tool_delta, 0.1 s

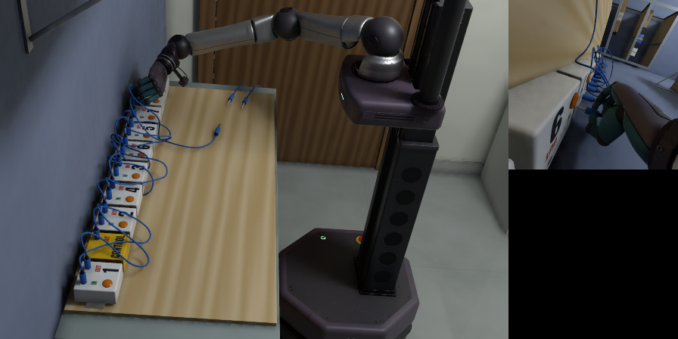R -287 1018 1613, -83 40 -39, 40 -5 -91, 1, tips 17 35 106, 18 57 108, 6 45 63, -10 43 56, -22 42 51. Base. Camera 1111, 5 61 79, 100 -7 0

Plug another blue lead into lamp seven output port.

R515500506500500500499t504525483i506477481m500500499r500500499l500500499 B500500500
